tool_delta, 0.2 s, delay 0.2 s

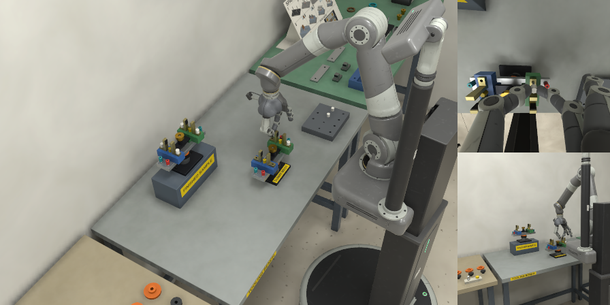R 86 1329 1503, 3 100 4, 54 -5 84, 7, tips 0 -16 175, 30 100 174, 0 15 177, -30 94 176. Base. Camera 1494, -4 69 72, 100 6 0

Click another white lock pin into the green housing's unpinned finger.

R500499507500500500493t500521490i500500500m500467482r500500500 B500500500
